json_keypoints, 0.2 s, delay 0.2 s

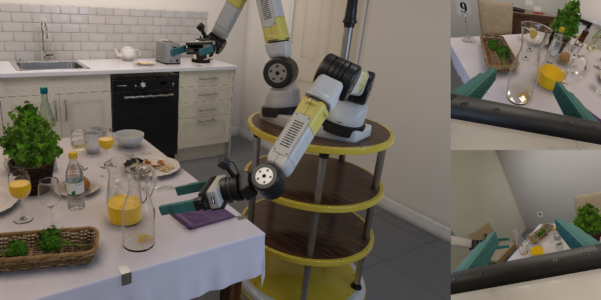R 380 -389 468, 94 32 -7, 31 -94 -11, 110. L 827 37 156, 44 -83 -35, -88 -47 0, 110. Camera 1508 781 656, -72 -61 -33, -66 75 6
{"right": {"points": [266.8, -426.8, 476.2, 360.0, -327.2, 475.0, 400.4, -449.8, 460.2]}, "left": {"points": [774.3, 136.8, 197.6, 769.7, 6.9, 156.0, 884.5, 67.8, 156.1]}}

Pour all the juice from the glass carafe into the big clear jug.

{"done": true}
